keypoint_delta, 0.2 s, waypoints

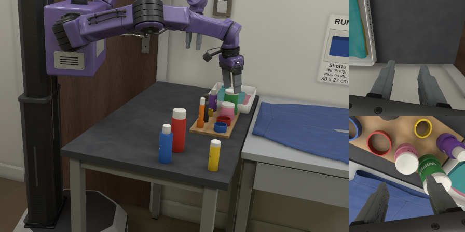R 241 379 1392, 18 98 8, -37 -1 93, 63. L 108 305 1787, 0 100 0, -89 0 45, 40. Base. Camera 517, 2 34 94, 100 -7 0

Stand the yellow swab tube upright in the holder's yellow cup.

R488500447490501499503500494 L500500500 B500500500
